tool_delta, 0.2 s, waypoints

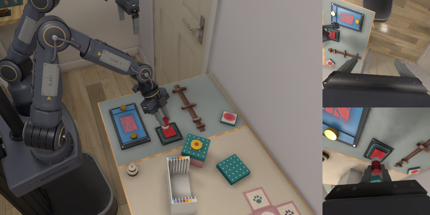R 13 854 675, 39 88 -28, 58 0 82, 26. L -131 616 982, 0 100 0, -54 0 84, 110. Base. Camera 1794, 0 76 66, 100 0 0

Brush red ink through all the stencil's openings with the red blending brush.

R495509516499499499474 L500501500 B500500500
